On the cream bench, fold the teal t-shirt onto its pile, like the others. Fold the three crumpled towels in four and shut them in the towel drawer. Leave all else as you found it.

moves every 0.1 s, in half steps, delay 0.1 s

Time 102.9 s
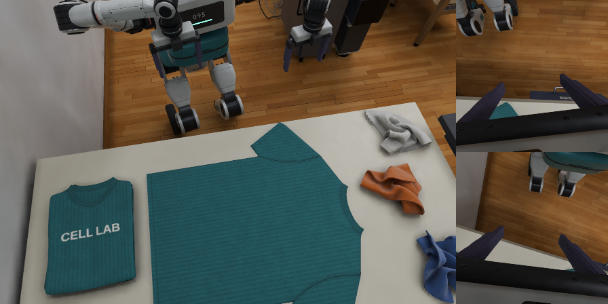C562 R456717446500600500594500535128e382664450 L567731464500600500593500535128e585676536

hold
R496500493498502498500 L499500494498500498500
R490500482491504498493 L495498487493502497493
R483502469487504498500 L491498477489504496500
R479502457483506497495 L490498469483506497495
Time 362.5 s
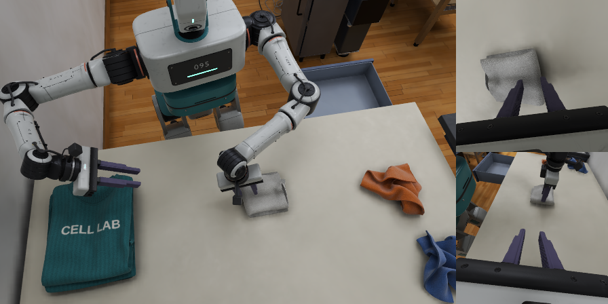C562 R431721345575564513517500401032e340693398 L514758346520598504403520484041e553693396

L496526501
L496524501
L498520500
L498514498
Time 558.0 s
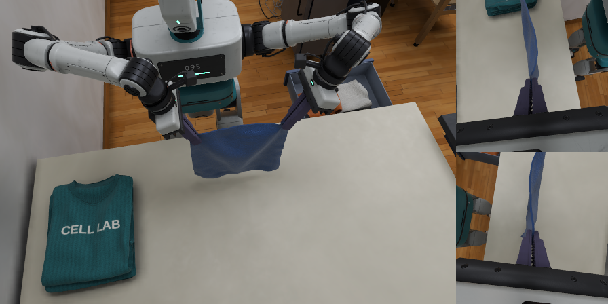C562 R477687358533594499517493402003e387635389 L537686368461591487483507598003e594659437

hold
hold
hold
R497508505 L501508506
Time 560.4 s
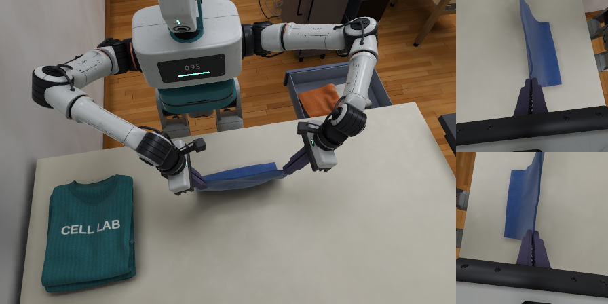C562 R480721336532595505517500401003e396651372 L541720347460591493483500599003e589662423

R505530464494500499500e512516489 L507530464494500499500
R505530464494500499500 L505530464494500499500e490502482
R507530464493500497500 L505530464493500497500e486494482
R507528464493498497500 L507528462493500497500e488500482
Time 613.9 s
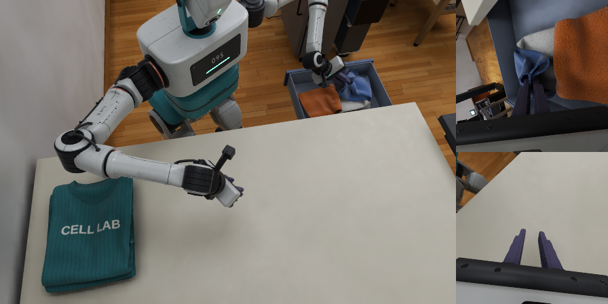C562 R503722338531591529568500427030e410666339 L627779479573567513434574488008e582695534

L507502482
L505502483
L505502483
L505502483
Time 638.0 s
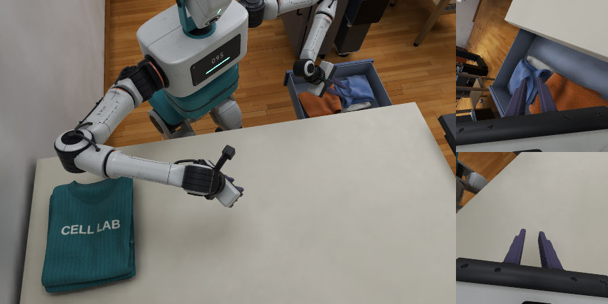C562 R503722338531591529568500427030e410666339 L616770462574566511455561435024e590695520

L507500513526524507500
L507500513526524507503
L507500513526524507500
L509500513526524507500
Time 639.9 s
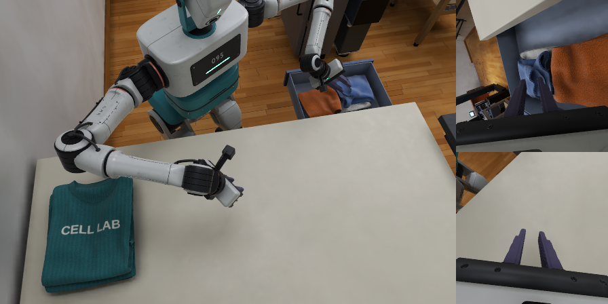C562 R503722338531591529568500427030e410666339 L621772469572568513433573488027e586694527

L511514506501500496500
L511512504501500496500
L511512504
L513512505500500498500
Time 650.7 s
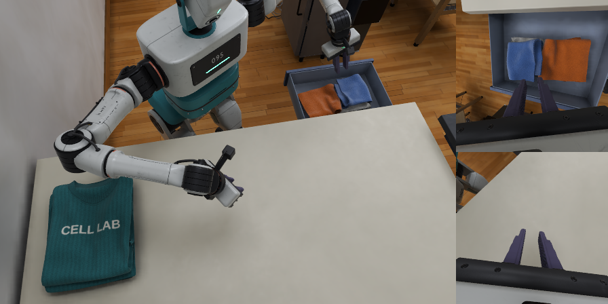C562 R503722338531591529568500427030e410665339 L613753477530595507415530456026e573693545

L520502510489468504500
L520504510489466504500
L520504510489466506500
L520504508489468506500
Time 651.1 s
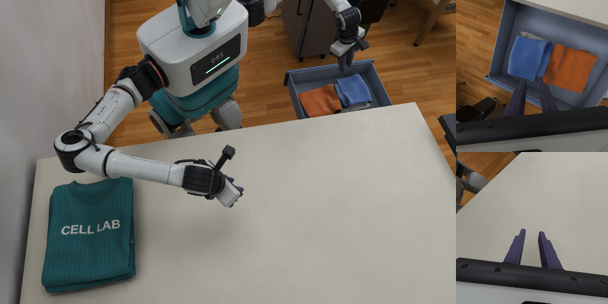C562 R503722338531591529568500427030e410665339 L618754480523597505430520431026e573693545

L520504508489468504500e498506500
L520504508489466504500e498506500
L518504509489466506500e500502498
L520504508489468506500e498502500
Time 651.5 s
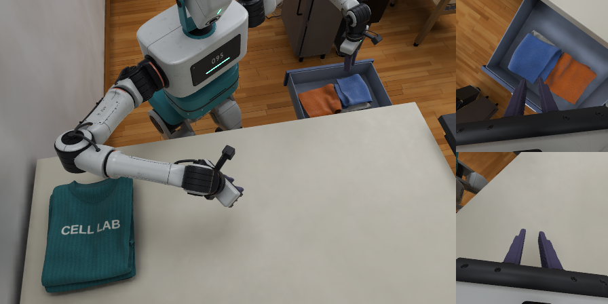C562 R503722338531591529568500427030e410666339 L622755481518598503447512416026e573694545

L520506508489468504500
L520506508491468504500
L518506509491468506500
L518506509491466508500
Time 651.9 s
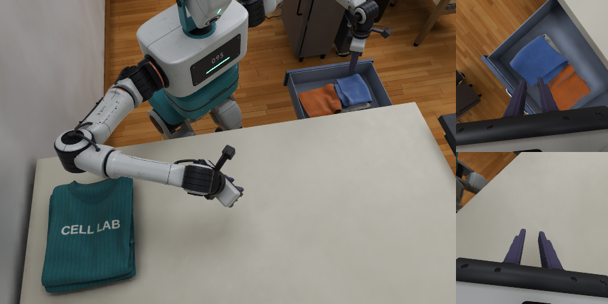C562 R503722338531591529568500427030e410666339 L627756483513599498473502404026e573694545

L518506509494466509500
L518508509494468511500
L518508509494468511500
L516510509496468511500
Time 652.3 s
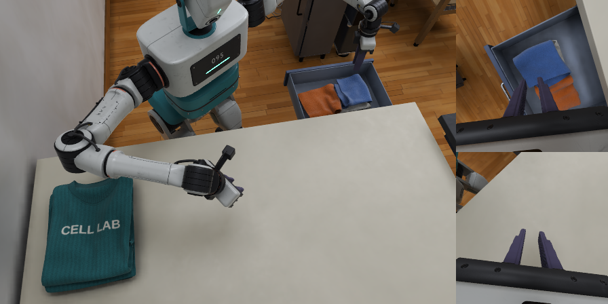C562 R503722338531591529568500427030e410666339 L631758485506600496495497400026e575693543

L516510509497468513500
L518512509497468513500
L518512509496468511500
L516512509494468511500
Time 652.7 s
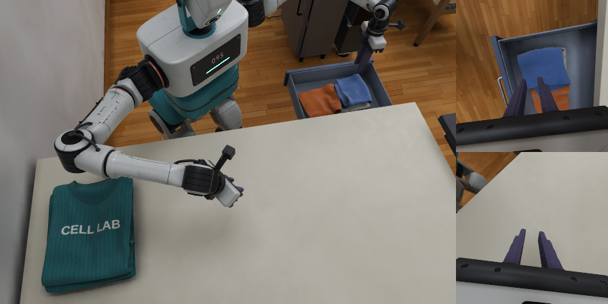C562 R503722338531591529568500427030e410666339 L634760487497600494520494402026e578692539

L516514509494468511500
L518514509497468513500
L518514507497468513500
L518516507496468511500
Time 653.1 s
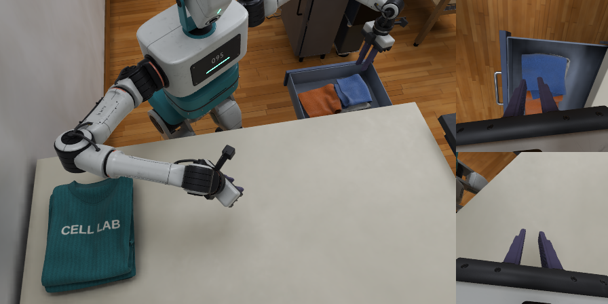C562 R503722338531591529568500427030e410666339 L638763489489599488545494411026e581691535

L518516509496466511500
L518516509495466513500
L518518507494468511500
L516518507496470511500
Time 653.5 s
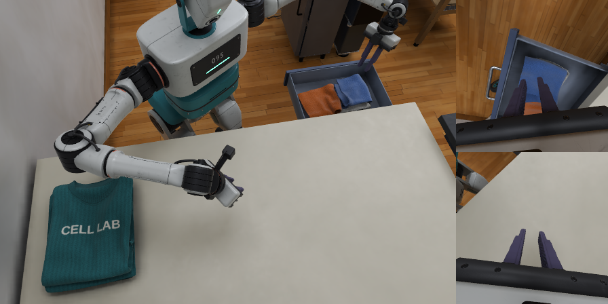C562 R503722338531591529568500427030e410666339 L642767490484597481566497425026e584691531

L515514505496474511500
L513512503497478507500
L509508504499484504500
Re500500500 L505504503e505494493
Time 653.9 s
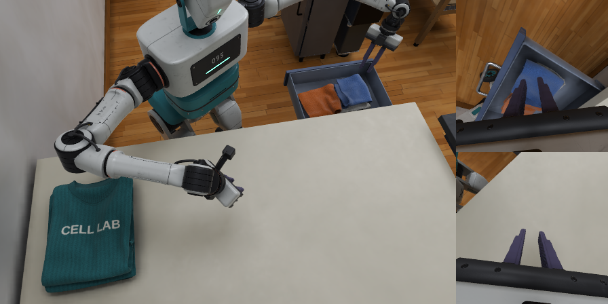C562 R503722338531591529568500427030e410666339 L645770492481595476579500438026e586692527

L502502500500498500500
hold
hold
L493492507500504498500
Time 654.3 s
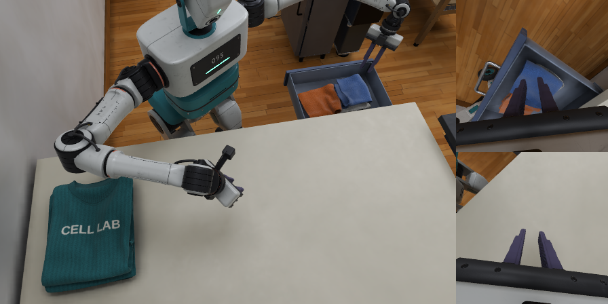C562 R503722338531591529568500427030e410666339 L645770492481595476579500438026e586691527

L485482515497510495500
L478472521496516489500
L473468526495520485500
L465468530493522485500
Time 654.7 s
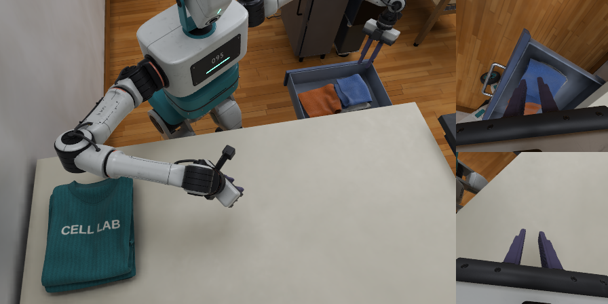C562 R503722338531591529568500427030e410666339 L640764496486596475571492430026e579692538

L462474534493524485500
L460484537493524483500
L457494537493524483500
L453502540491524484500
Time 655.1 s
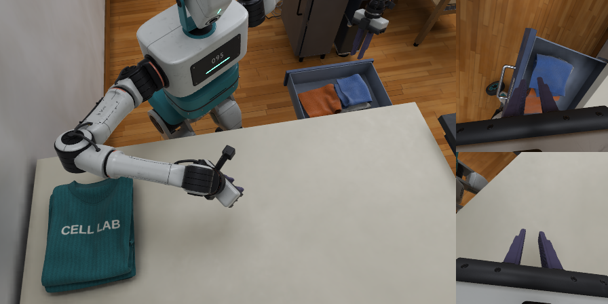C562 R503722338531591529568500427030e410666339 L632761504494596471555479419026e566697552

L448508543491524484500e422534548
L446512546490522482500e417538543
L448516543490522482500e412532538
L451518539490522482500e420526528
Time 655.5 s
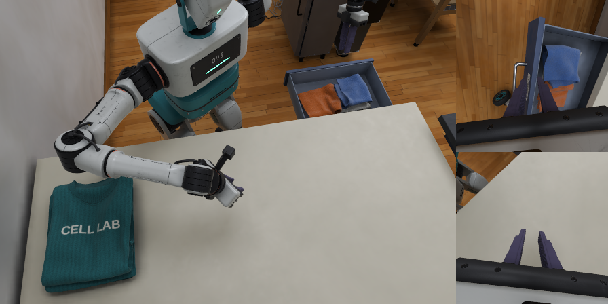C562 R503722338531591529568500427030e410666339 L619764515504593464534465413026e547704562

L455522530493522483500e428528519
L460530516493518487500
L467542509494512493500
L471556506497508496500
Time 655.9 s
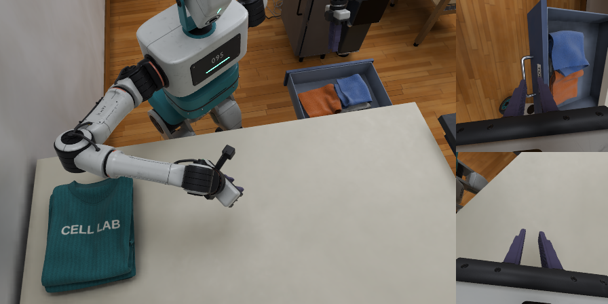C562 R503722338531591529568500427030e410665339 L611770518507591459521459411026e534709565

L474566503499506496500e473522499
L484566499500506498500e483524497
L491556494500504498500e497516496
L498544488e503512495
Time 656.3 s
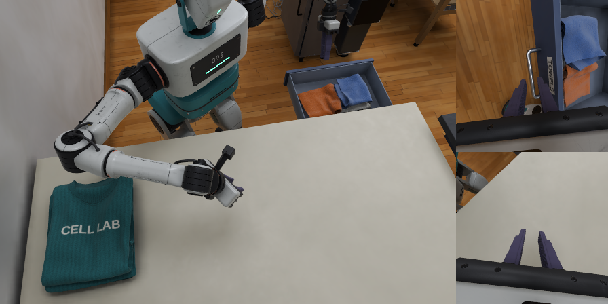C562 R503722338531591529568500427030e410666339 L607784518507591458516458411026e530713564

L501530485
L502516491
hold
hold
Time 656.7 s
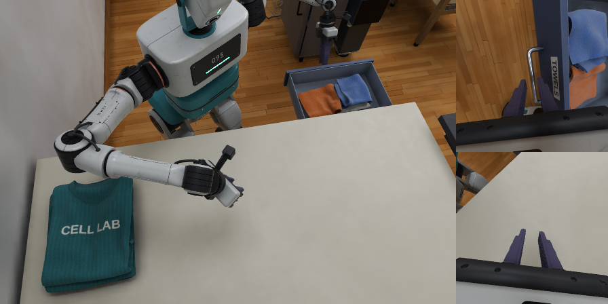C562 R503722338531591529568500427030e410665339 L607788516507591458516458411026e531715564

hold
L502504498
L501510496
L503516493
L502522489
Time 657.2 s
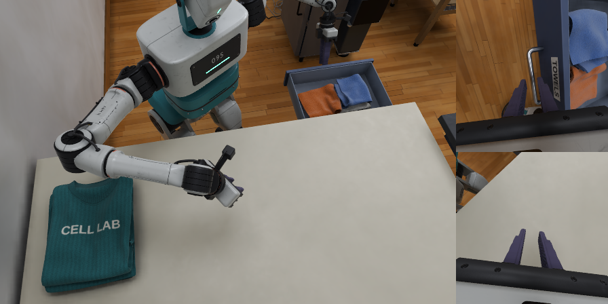C562 R503722338531591529568500427030e410665339 L608790515507591459516458411026e532715563

L502524489
L502522489
L502518491
L499514496
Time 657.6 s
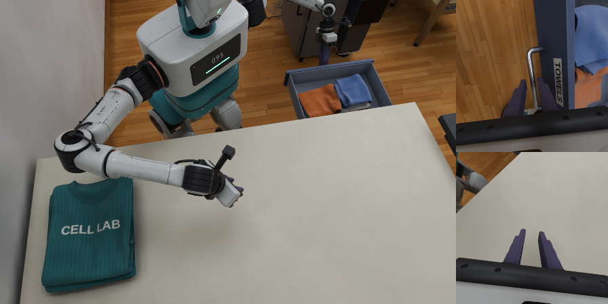C562 R503722338531591529568500427030e410665339 L608795513507591458516458411026e533716563

L500506498e500508498
hold
hold
hold
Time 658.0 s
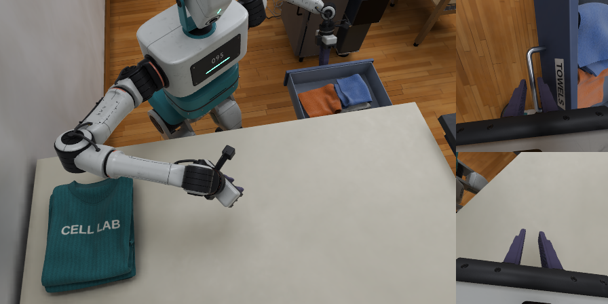C562 R503722338531591529568500427030e410666339 L608796512508591458516458411026e533717563

L502500491500500500490
L504500479
L506500468
L507500462
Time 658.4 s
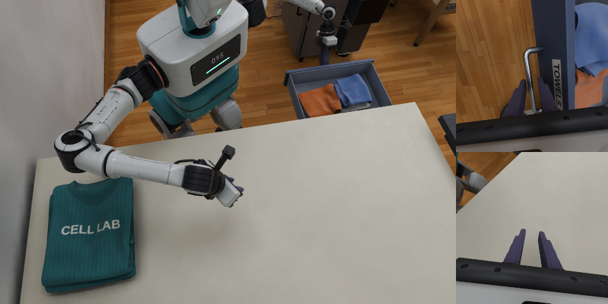C562 R503722338531591529568500427030e410666339 L609796510507591459516458411026e535717562

L508500449e525506491
L510500447e527506491
L511496443e531502490
L510496447e533498489
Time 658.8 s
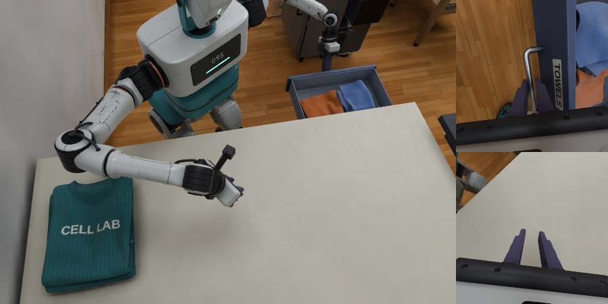C562 R503722338531591529568500427030e410666339 L610796500507591459516458411017e541717560

L510496447e533496489
L510496447e534498487
L510498447
L510498449
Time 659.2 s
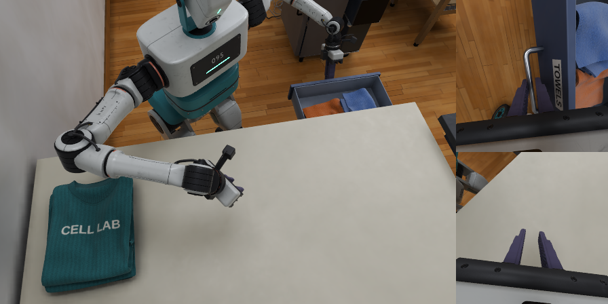C562 R503722338531591529568500427030e410666339 L613796487507591459516458411017e549716558

L510498449
L510498449
L510496449e551468479
L510496449e566434474
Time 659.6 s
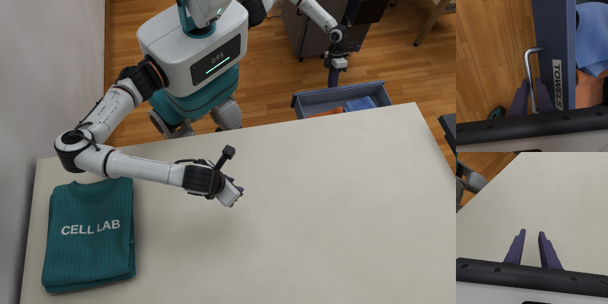C562 R503722338531591529568500427030e410666339 L614796477507591459516458411017e559711554

L510498449e567430468
L510498449e560446461
L510498449
L510498449
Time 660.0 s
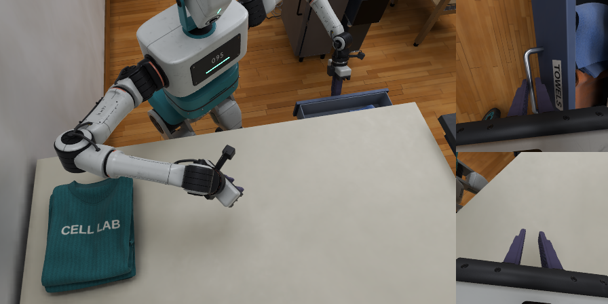C562 R503722338531591529568500427030e410665339 L616796466507591459516458411017e573698545

L510498449
L508498449
L509498451e532484459
Re500506498 L508498458e523496465
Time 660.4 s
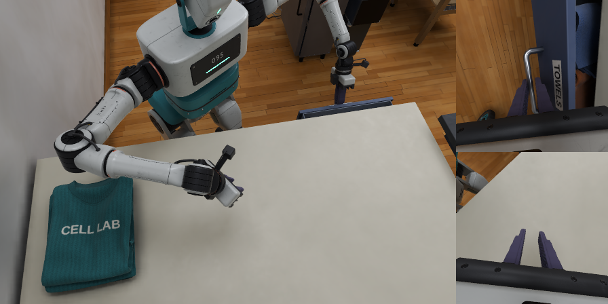C562 R503722338531591529568500427030e410666339 L618796455507591459516458411017e582692535

L505498466e517500474
L505500474e514496479
L503500485e508498490
Le502500500
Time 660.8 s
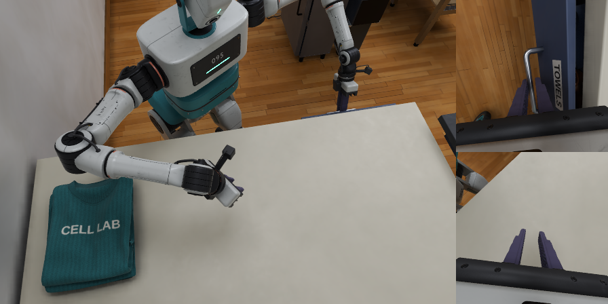C562 R503722338531591529568500427030e410666339 L620796448507591459516458411017e585692530

hold
hold
L500498498
L501498496
L502498491
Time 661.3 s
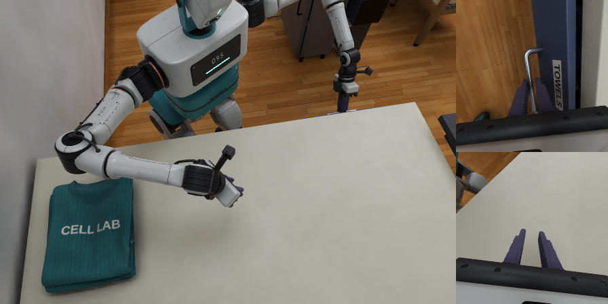C562 R503722338531591529568500427030e410666339 L620796447507591459516458411017e585692530

Re500498500 L502498489e503506495
L502498489e500506498
L502500491e501504496
L502500491e503502493
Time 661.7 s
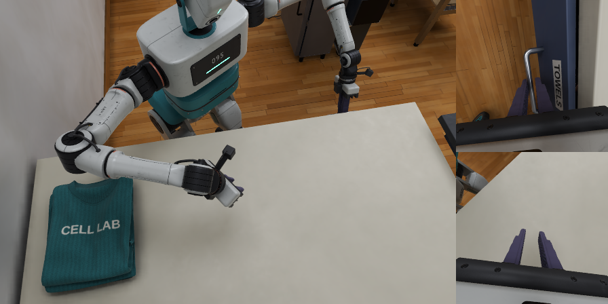C562 R503722339531591529568500427030e410666339 L620796446508591459516458411017e586693529

L502500491e501504494
L502498491e501506496
L502498489e501504496
L502498489e503504493
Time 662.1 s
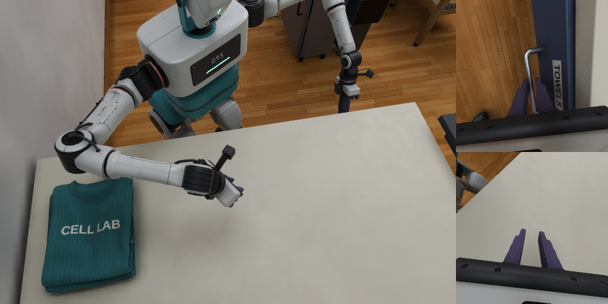C562 R503722338531591529568500427030e410666339 L620796444507591459516458411017e586694528

L502498489e503504493
L502498489
L502498489
L502498489
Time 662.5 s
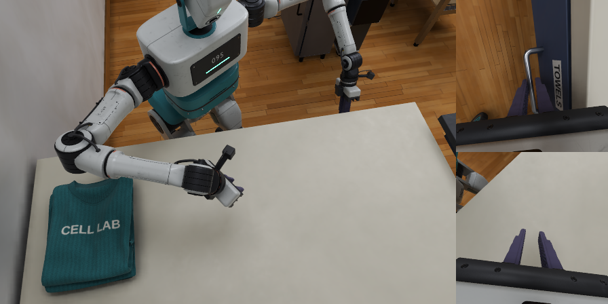C562 R503722338531591529568500427030e410666339 L621796442507591459516458411017e587694526

L502498489
hold
L501498496
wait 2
L501498504498500500505
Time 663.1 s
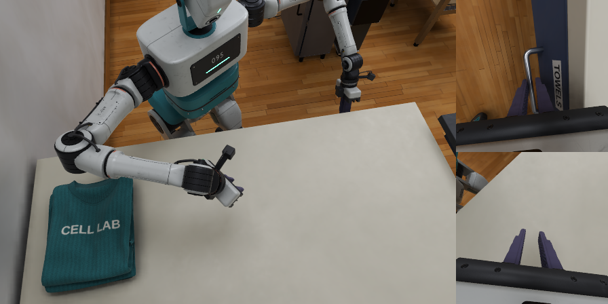C562 R503722338531591529568500427030e410666339 L621796441507591459516458411017e587694525

L498494511498500500506
L495476517
R500500500500500500503 L497462523500500500512
L495454526
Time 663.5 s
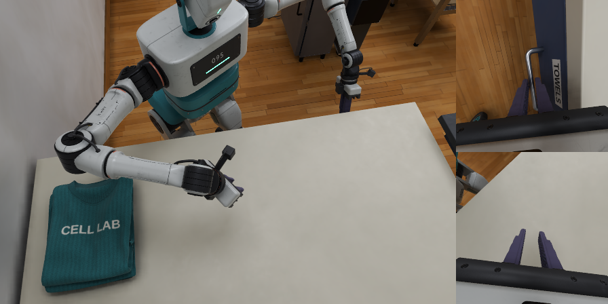C562 R503722338531591529568500427030e410666339 L620791444508590458516457411028e584694531

R500500500500500500507 L494454530500502500508
L495460538
R500500500500500500508 L493466544500500502510
L490466543502500502500
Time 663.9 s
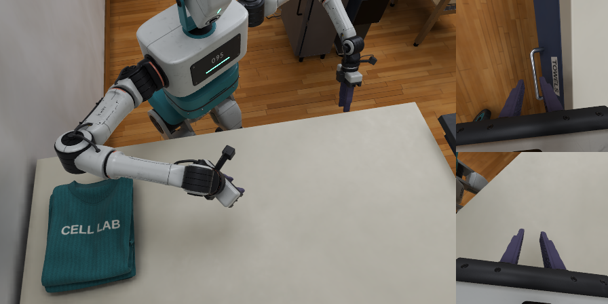C562 R503722338531591529568500427046e410666339 L619782453507590458516457411046e577694541

R500500500500500500513 L490464539504502501513
L489462535506504501500
R500500500500500500513 L488462531508506500513
L488460531508506500500
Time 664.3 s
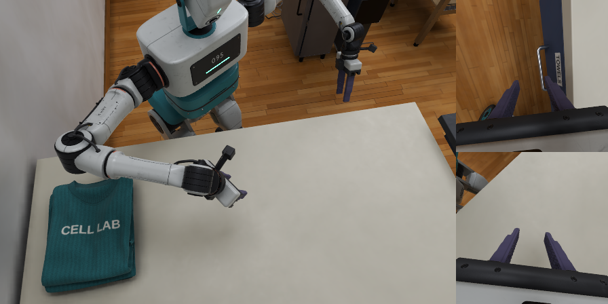C562 R503722338531591529568500427072e410666339 L617773461506592462513461409072e571694547

R500500500500500500513 L488456531508504500513
L489454529510504500500e484508513
R500500500500500500513 L491454526510506500513e489510508
L491452524508506500500
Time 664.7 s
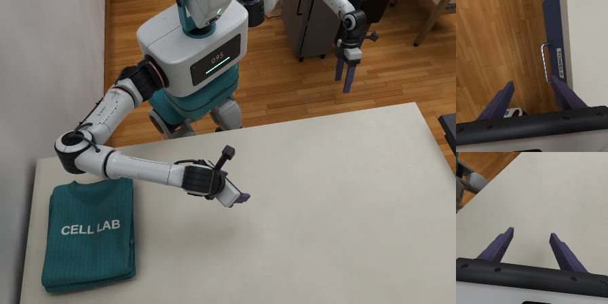C562 R503722338531591529568500427098e410666339 L614762468505595468509468406098e567696550

R500500500500500500513 L491452524508506500513
L491450524511506502500
R500500500500500500511 L492448522511504502511
L493450518508504500500
